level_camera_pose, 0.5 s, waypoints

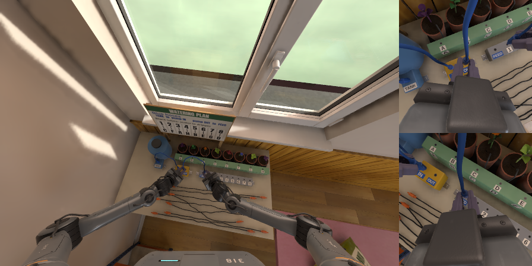R 40 897 112, -32 78 54, 84 -4 54, 14. L -112 889 130, 38 76 52, 75 8 -65, 15. Base. Head 0 66. Camera 1020, 0 91 41, 100 0 0
R510724278468578554584496554014 L472722282538576552575508435015 B500500500 E500500

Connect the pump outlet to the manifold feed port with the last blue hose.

R508736279465573558586500551000 L473732284540573555577505437000
